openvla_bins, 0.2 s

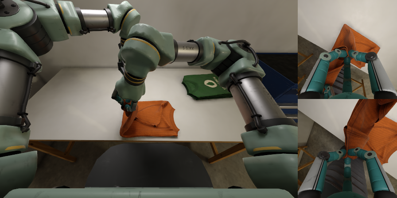R -92 19 404, -34 52 78, 94 19 28, 4, tips 0 -10 144, 9 4 142, -8 5 143. L -100 -122 530, -10 66 74, 46 -63 63, 2, tips 0 11 144, 8 -4 143, -6 -4 143. Base. Head 0 48. Camera 1389, 0 -67 -75

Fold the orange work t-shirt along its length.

116 127 128 128 128 128 10 128 128 128 128 128 128 128 128 128 116 127 128 128 128 128 15 128 128 128 128 128 128 128 128 128 128 117 128 128 128
